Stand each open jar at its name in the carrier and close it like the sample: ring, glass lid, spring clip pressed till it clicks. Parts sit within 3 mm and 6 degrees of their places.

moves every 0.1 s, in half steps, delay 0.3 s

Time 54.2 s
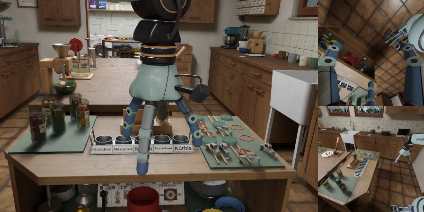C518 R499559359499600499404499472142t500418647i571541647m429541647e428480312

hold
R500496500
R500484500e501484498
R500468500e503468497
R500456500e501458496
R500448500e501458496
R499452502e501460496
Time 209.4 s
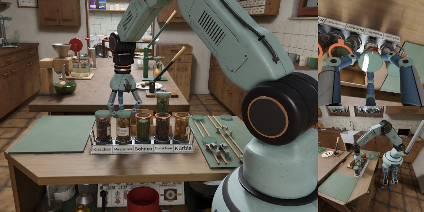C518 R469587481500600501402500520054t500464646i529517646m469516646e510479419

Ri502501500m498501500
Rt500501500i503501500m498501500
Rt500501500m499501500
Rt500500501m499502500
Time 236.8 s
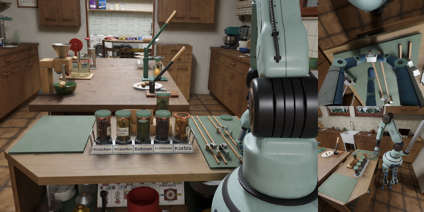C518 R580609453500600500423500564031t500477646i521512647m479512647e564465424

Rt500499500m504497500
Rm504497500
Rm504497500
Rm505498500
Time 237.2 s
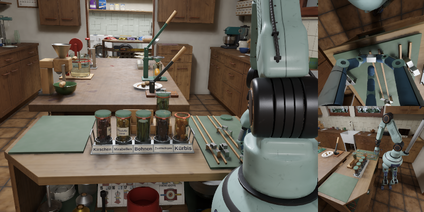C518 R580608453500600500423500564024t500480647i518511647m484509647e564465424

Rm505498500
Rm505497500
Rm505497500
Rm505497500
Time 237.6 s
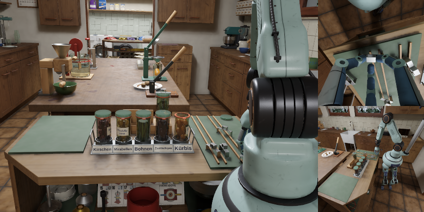C518 R580609453500600500423500564021t500479647i518511647m489506647e564465424

Rt500502499i497498498m502499498
Rt500506498i493495497m505497496
Rt500509496i489493495m507496494
Rt500508497i491494496
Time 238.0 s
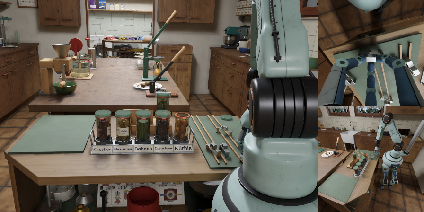C518 R580609453500600500423500564016t500479647i518511647m494503647e564465424

hold
Ri492493496m505497497
Rt500504498i495495497m502499499
hold
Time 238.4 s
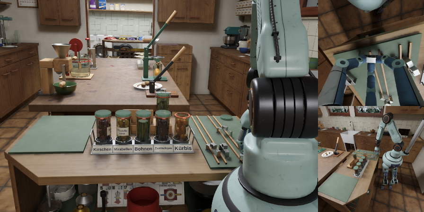C518 R580609453500600500423500564012t500481646i516510646m497502644e564465424

R500498500
R500486500
R495468503
R473446510500498500500
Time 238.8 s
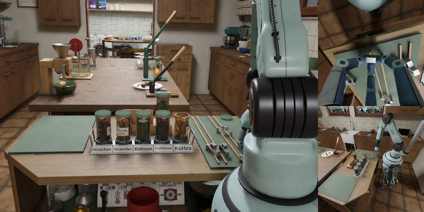C518 R580609453500600500423500564012t500480646i516510646m496502644e564465424

R447428518500496500500
R428418524500494500500
R420416530500492500500t500506498i494493497m504498498
R414418534499492502500t500507497i493493496m505497497
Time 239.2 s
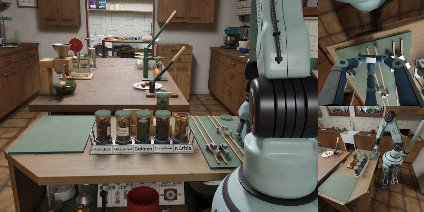C518 R576600454500600500422500563012t500480646i516510646m496502644e561461418

R408426534499492502500
R401440538499492502500
R393454542499492502500i492493496
R388470544499492502500
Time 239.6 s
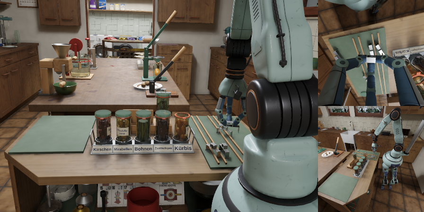C518 R559582461501600501419500559012t500481646i516510646m497502644e551455404

R386484544499494502500
R384492543499494504500
R380498542499492504500
R378502537501494503500
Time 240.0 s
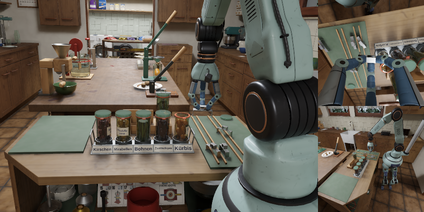C518 R536573469501600500416501554012t500481646i516510646m497502644e543455401

R380502531501494503500
R378502529501494503500
R379502527499494502500t500507497i493492496
R375502525499494502500
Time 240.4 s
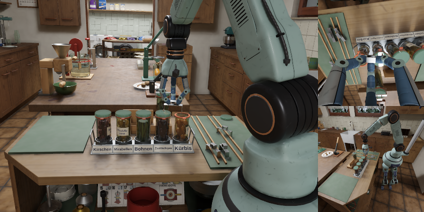C518 R511572478501600500414501550012t500481646i516510646m497502644e533460408

R376502523501494503500
R377502522501494503500
R377502520
R380502518499496502500
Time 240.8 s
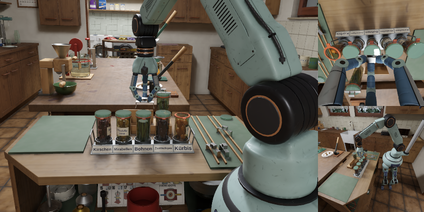C518 R485572483501600500411501546012t500481646i516510646m497502644e522468414

R391504518499494502500
R420504513
R449502508
R475500504
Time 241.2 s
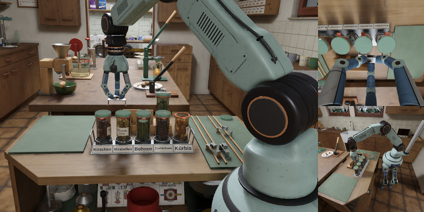C518 R459572487501600500410501543011t500481646i516510646m497502644e510481421

hold
R499500502501498503500
hold
R500500500
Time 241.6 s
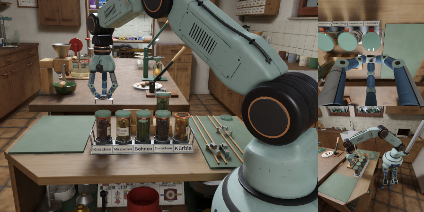C518 R450573489501600500409501542011t500481646i516510646m497502644e504490424

hold
hold
R500504487494500500500
R501510473487498500500
R500518468487496500500
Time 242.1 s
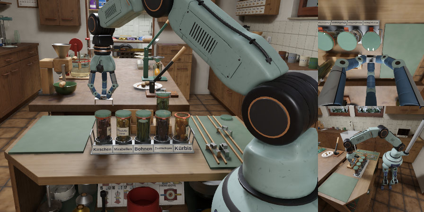C518 R449573489500600500409500542011t500481646i516510646m497502644e504489424

R501522471488496498500
R500526481
R500528494
R502526501t500508497i493491496m503498498
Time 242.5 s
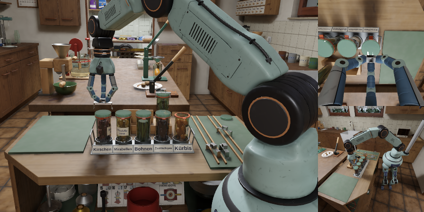C518 R450575484500600493408503540011t500481646i516510646m497502644e504489424

R502522501
R500514500
hold
hold
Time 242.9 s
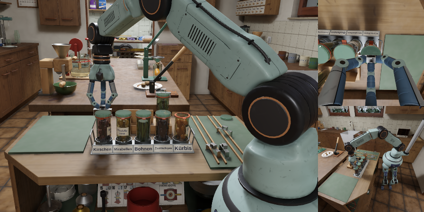C518 R450581482501600491408505539012t500481646i516510646m497502644e503491424

hold
R499504502
R499510502
R499516502
R500524500
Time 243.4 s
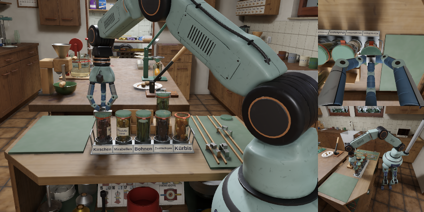C518 R450582482501600491408505539012t500481646i516510646m497502644e502492425

R500530500
R500536500t500507498i491495496m505497497
hold
R497534501
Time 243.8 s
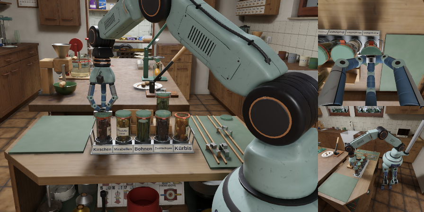C518 R450583482501600491408504539012t500481646i516510646m497502644e502492425

hold
hold
R496524501
R496514501
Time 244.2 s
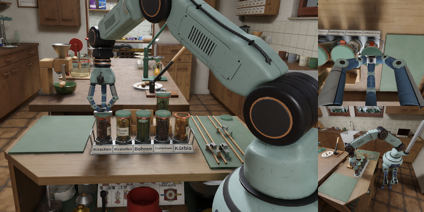C518 R450583482501600491408505539011t500482645i516511645m497502644e502493425

R496504501
R496496501t500505499i493495498m504498498
R496494501t500502499i498498499m501499499
Rt500499499i501500499m499500500
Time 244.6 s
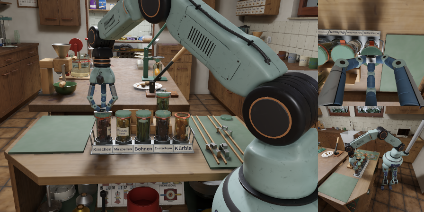C518 R450583482502600491408505539011t500481646i516510645m497502644e502493425

R500498500t500497499i503501499m497502500
Rt500496499i504502499m496503500
Rt500494500i506503500m485509501
Rt500493501i503501501m485508502
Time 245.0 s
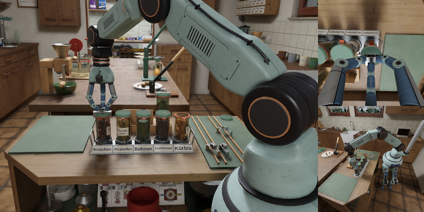C518 R449583482501600491408505539014t500479646i517511646m496502645e502492425

Rt500496501i501500501
Rt500502501m494503501
hold
hold
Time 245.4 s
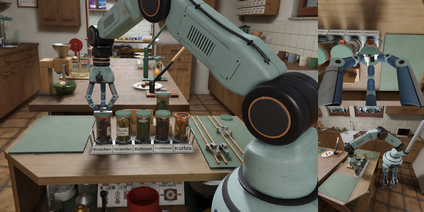C518 R449582482501600491408505539033t500472646i522513646m483510646e502492425

hold
hold
R506486500
R516470501500502500500t500499500i501500500m499501500
R550464502502510501500
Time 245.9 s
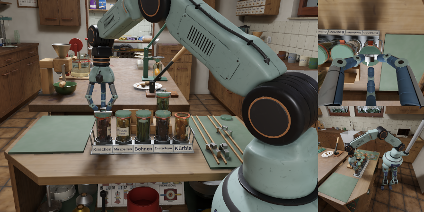C518 R449582482501600491408505539033t500475647i521513646m479512646e502492425

R583468503503516499500m499501500
R608476505501520498500
R616486506501520498500
R620494507503522497500
